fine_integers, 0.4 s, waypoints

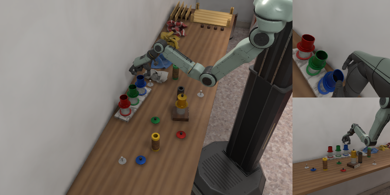R 449 -542 1010, 1 -1 -100, 76 -65 2, 26, tips 23 25 129, 22 87 130, 8 54 78, -13 50 69. Base. Camera 1110 680 2180, -35 -62 -70, -85 52 -3
44950,-54178,101012,28433,12988,67,2647,2254,2479,12901,2242,8698,13036,785,5373,7832,-1347,5034,6909,0,0,0

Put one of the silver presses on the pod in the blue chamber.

41629,-55505,103920,28591,12925,64,3123,2163,2099,13004,2147,9036,13130,785,5260,8877,-1342,4826,7837,3,0,-1
